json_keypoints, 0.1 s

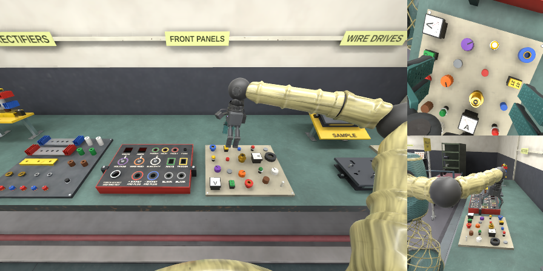R 652 -251 961, -14 13 -98, 97 -20 -16, 112. Base. Head -12 38. Camera 123 -19 1427, 77 -16 -61, -21 -98 0
{"arm": {"points": [668.3, -266.5, 1079.3, 588.1, -238.2, 972.0, 715.6, -264.8, 950.8]}, "base": [0.0, 0.0, 0.000], "head": [-0.209, 0.668]}

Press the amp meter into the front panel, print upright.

{"arm": {"points": [662.9, -300.7, 1073.6, 587.1, -275.0, 962.6, 715.6, -300.8, 947.2]}, "head": [-0.208, 0.668]}
